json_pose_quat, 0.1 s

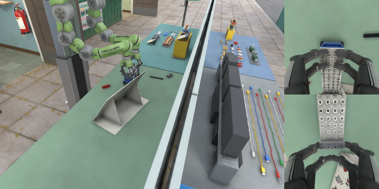R 467 -45 113, 1 2 -100, 100 2 1, 56, tips 19 -34 146, 18 38 146, -18 5 139, -18 -5 139. L 465 132 97, 0 0 -100, 100 2 0, 16, tips 19 16 130, 18 -16 130, -18 -16 130, -18 16 130. Base. Camera 999 -1184 880, -26 75 -61, 93 36 5
{"right": {"position": [0.467, -0.045, 0.113], "rotation": [0.004, -0.700, -0.714, -0.009], "gripper": 0.056, "thumb": [0.019, -0.034, 0.146], "index": [0.018, 0.038, 0.146], "middle": [-0.018, 0.005, 0.139], "ring": [-0.018, -0.005, 0.139]}, "left": {"position": [0.465, 0.132, 0.097], "rotation": [0.001, -0.701, -0.713, 0.001], "gripper": 0.016, "thumb": [0.019, 0.016, 0.130], "index": [0.018, -0.016, 0.130], "middle": [-0.018, -0.016, 0.130], "ring": [-0.018, 0.016, 0.130]}, "base": [0.000, 0.000, 0.000]}

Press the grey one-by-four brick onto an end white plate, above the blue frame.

{"right": {"position": [0.467, -0.046, 0.113], "rotation": [0.000, -0.700, -0.714, -0.004], "gripper": 0.041, "thumb": [0.018, 0.005, 0.131], "index": [0.018, -0.017, 0.121], "middle": [-0.018, -0.014, 0.127], "ring": [-0.018, 0.015, 0.127]}, "left": {"position": [0.466, 0.132, 0.096], "rotation": [0.001, -0.701, -0.713, 0.002], "thumb": [0.019, 0.017, 0.130], "index": [0.018, -0.016, 0.131]}}
